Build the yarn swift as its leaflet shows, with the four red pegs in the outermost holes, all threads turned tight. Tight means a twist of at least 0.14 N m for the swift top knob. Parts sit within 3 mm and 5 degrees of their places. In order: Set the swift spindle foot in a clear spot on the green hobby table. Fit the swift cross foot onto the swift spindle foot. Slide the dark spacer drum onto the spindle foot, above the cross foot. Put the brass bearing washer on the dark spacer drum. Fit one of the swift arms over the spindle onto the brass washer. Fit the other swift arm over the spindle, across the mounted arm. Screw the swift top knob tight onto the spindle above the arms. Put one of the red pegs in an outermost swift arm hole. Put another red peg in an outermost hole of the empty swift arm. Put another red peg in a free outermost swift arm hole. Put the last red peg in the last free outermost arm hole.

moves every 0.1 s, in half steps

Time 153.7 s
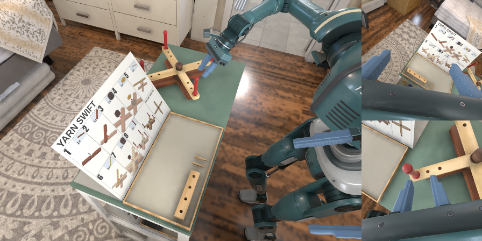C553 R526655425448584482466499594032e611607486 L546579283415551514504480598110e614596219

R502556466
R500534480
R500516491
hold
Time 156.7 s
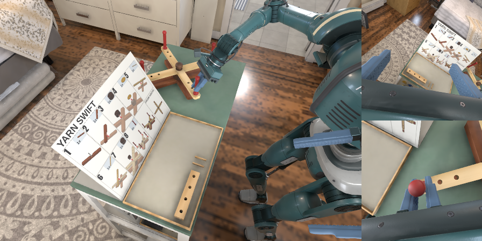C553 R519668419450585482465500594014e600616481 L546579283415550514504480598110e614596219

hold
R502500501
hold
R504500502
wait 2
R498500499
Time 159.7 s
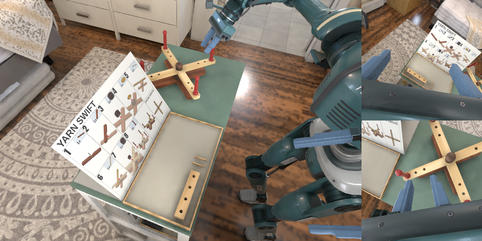C553 R527632440448585487475500597032e617602487 L546579283415550514504480598110e614596219

R500458524
R499478513500502500500
hold
hold
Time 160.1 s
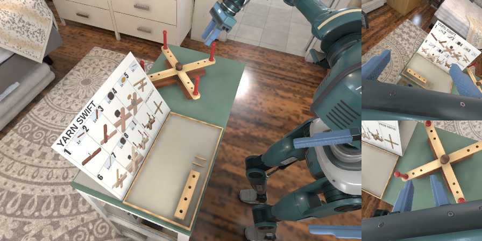C553 R527627443448585487476500597032e617601487 L546579283415550514504480598110e614596219

hold
hold
hold
hold
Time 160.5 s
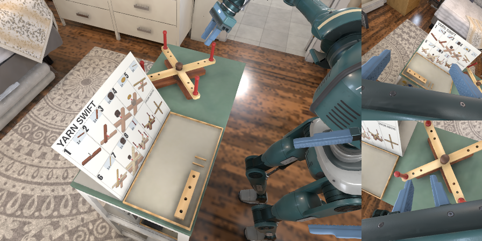C553 R527628443448585487476500597032e617601487 L546579283415550514504480598110e614596219

hold
hold
hold
hold
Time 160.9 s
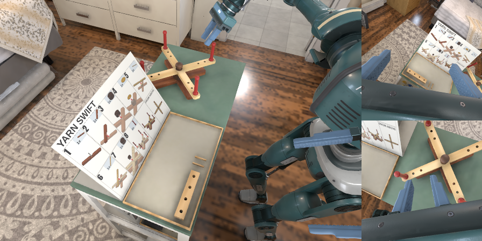C553 R527628443448585487476500597032e617601487 L546579283415550514504480598110e614596219

done
